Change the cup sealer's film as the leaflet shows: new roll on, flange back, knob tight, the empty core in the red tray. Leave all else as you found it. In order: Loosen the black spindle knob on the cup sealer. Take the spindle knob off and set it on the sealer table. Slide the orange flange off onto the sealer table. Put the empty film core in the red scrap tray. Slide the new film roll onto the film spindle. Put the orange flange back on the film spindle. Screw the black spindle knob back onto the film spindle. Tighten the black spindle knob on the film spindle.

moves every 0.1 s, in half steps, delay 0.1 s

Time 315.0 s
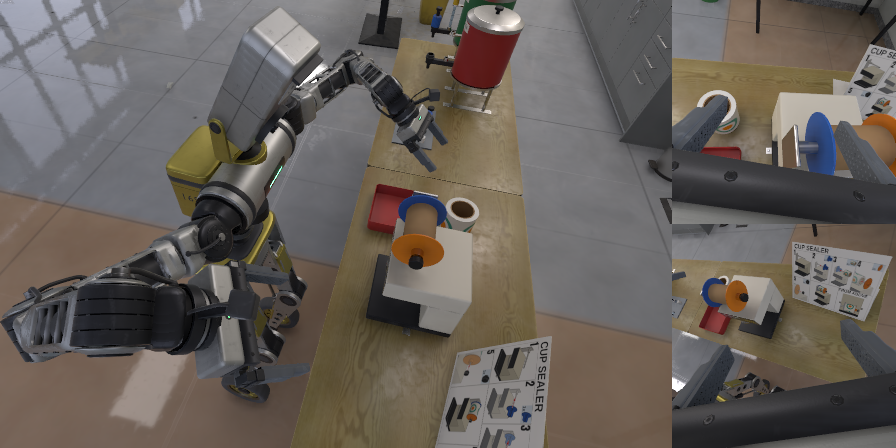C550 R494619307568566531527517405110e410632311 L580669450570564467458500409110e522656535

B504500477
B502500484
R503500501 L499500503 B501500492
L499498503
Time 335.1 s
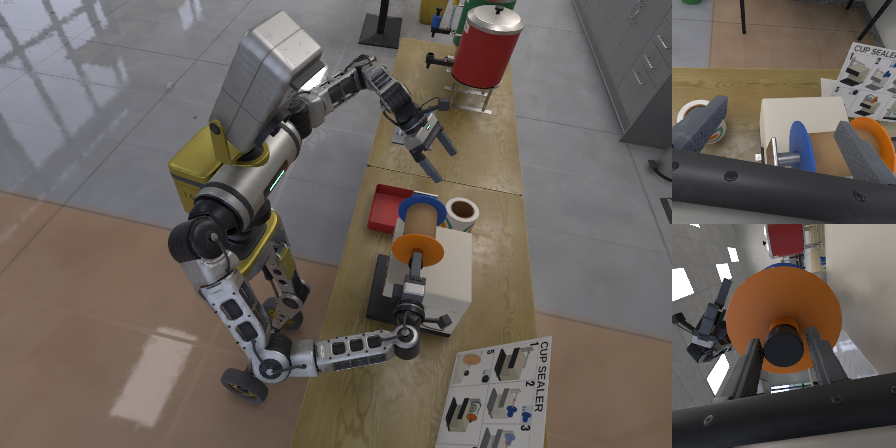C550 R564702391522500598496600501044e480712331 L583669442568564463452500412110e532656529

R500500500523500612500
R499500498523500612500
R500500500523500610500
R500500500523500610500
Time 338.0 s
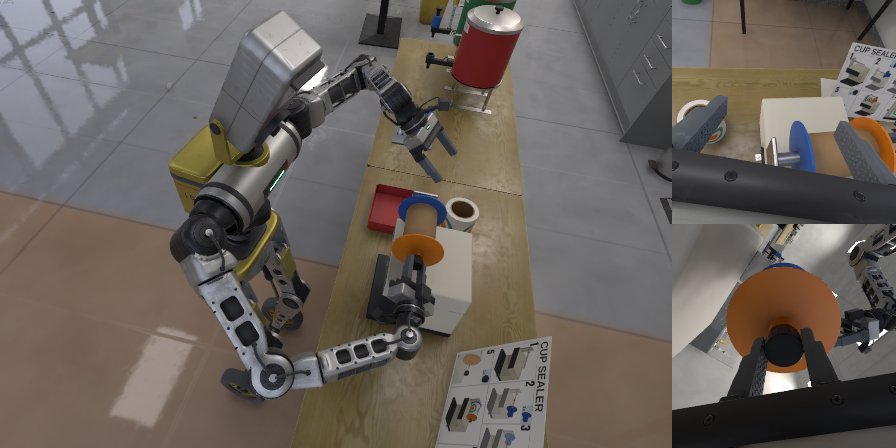C550 R564702391522500597417447519035e481700320 L583669442568564463452500412110e532656529

R500500500477500388500
R500500500477500390500
R500500500477500390500
R500500500477500388500
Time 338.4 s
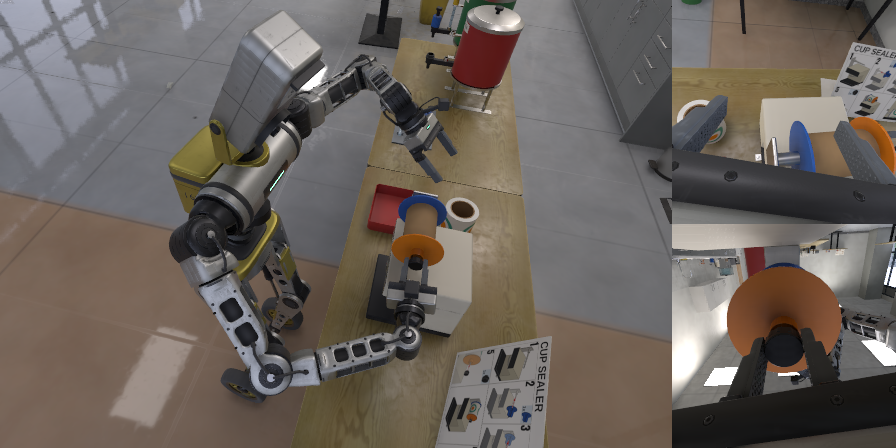C550 R564702391522500598406528521035e481705323 L583669442568564463452500412110e532656529

R500500500477500388500
R500500500477500388500
R500500500477500388500
R500500500477500388500
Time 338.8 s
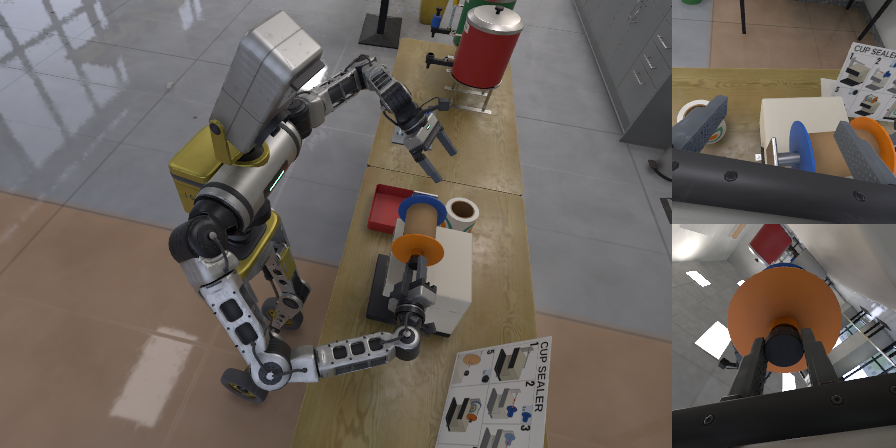C550 R564702391522500598457590510035e480709327 L583669442568564463452500412110e532656529

R500500500477500390500
R500500500477500390500
R500500500477500388500
R500500500477500388500
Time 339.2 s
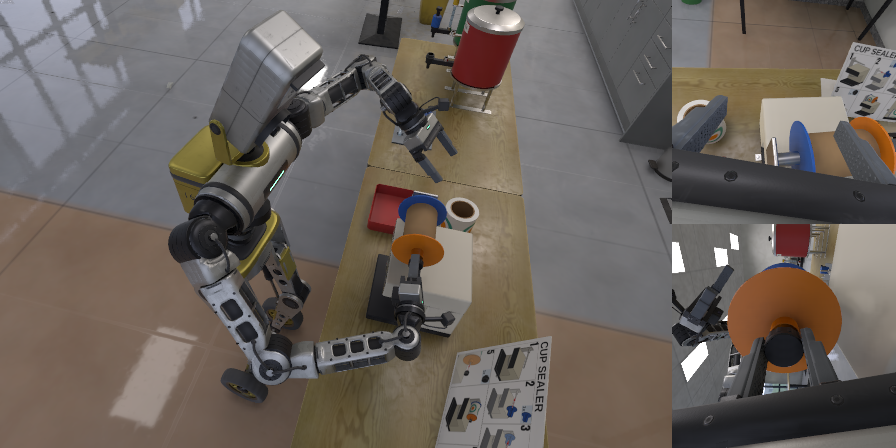C550 R564702391522500598536593492035e480712331 L583669442568564463452500412110e532656529

R500500500477500388500
R500500500477500388500
R500500500477500388500
R500500500477500390500
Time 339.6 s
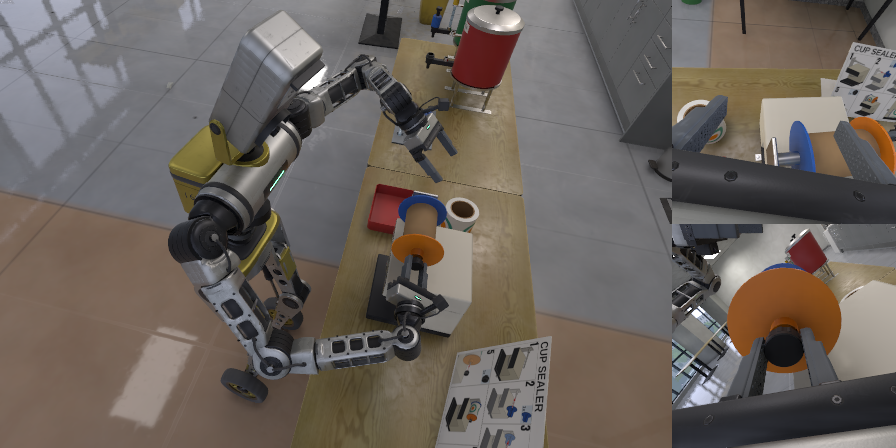C550 R564702391522500598592534479035e481715335 L583669442568564463452500412110e532656529

R500500500477500390500
R500500500477500388500
R500500500477500388500
R500500500477500388500e501510523
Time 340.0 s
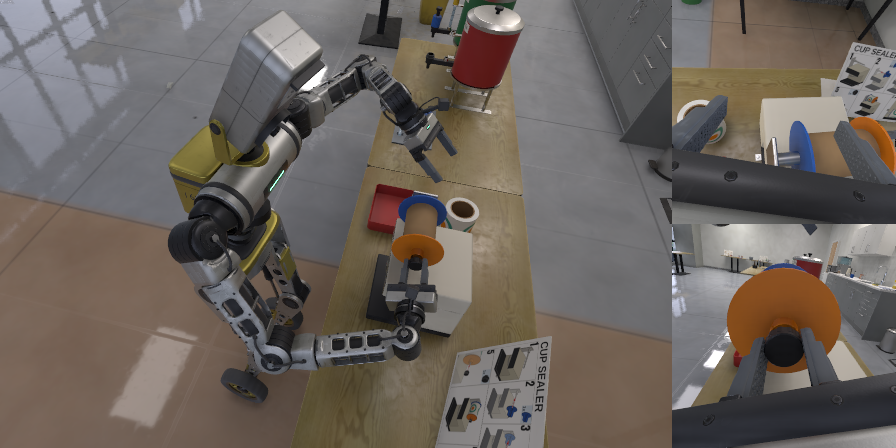C550 R564702391522500598587454481035e481717338 L583669442568564463452500412110e532656529

R500500500477500388500
R500500500477500390500e503510527
R500500500480500402500
R500500500484500422500
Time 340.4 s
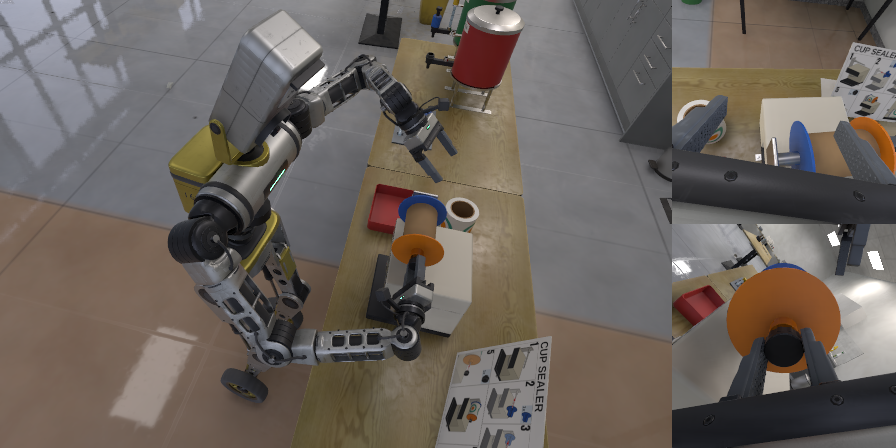C550 R564702391522500597525403494035e481719343 L583669442568564463452500412110e532656529

R500500500490500450500
hold
hold
R500500500500500500510
